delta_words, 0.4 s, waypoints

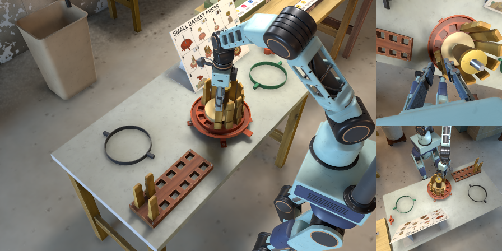R 112 976 954, 1 100 0, 19 -1 98, 30. Base. Camera 1176, 0 76 65, 100 1 0

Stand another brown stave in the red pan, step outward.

R left 24 up 32 near 19 cw 10 B500500500
